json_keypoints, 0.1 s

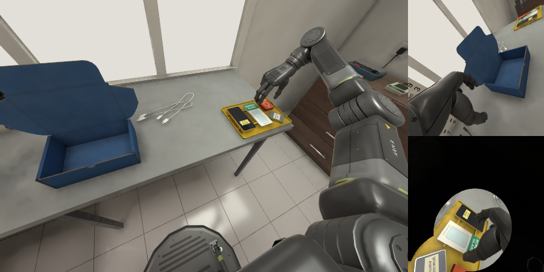R 505 -507 112, 0 0 -100, -2 100 0, 82, tips 15 -2 125, 24 95 126, 6 95 126, -10 40 66, -21 39 59. L 504 362 165, 19 -18 -97, -70 67 -26, 65, tips 15 -7 124, 24 -87 125, 7 -87 125, -10 -41 67, -21 -39 60. Base. Head -24 40. Camera 184 -35 447, 53 -31 -79, -40 -91 9
{"right": {"points": [505.3, -507.0, 232.1, 506.1, -557.8, 112.1, 504.6, -455.9, 112.2], "thumb": [14.7, -1.8, 124.7], "index": [24.1, 95.0, 125.7], "middle": [6.4, 95.1, 125.7], "ring": [-10.2, 40.3, 66.3], "little": [-21.5, 39.1, 59.3]}, "left": {"points": [481.7, 383.9, 280.7, 474.3, 390.8, 153.7, 533.6, 333.6, 175.9], "thumb": [15.0, -6.5, 124.1], "index": [23.5, -86.8, 125.3], "middle": [6.5, -87.0, 125.1], "ring": [-10.0, -40.5, 66.5], "little": [-21.1, -39.4, 59.6]}, "base": [0.0, 0.0, 0.000], "head": [-0.420, 0.699]}

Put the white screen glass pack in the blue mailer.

{"right": {"points": [504.3, -508.1, 191.3, 505.2, -558.8, 71.3, 503.6, -457.4, 71.3], "thumb": [14.8, -1.0, 124.7], "index": [24.0, 95.2, 125.6], "middle": [6.3, 95.3, 125.8], "ring": [-10.2, 40.5, 66.3], "little": [-21.3, 39.2, 59.5]}, "left": {"points": [481.5, 384.7, 280.5, 474.1, 391.4, 153.5, 533.4, 334.3, 175.7], "thumb": [15.1, -6.3, 124.0], "index": [23.5, -86.9, 125.2], "middle": [6.5, -86.9, 125.0], "ring": [-10.4, -40.9, 66.0], "little": [-20.4, -39.5, 58.9]}}
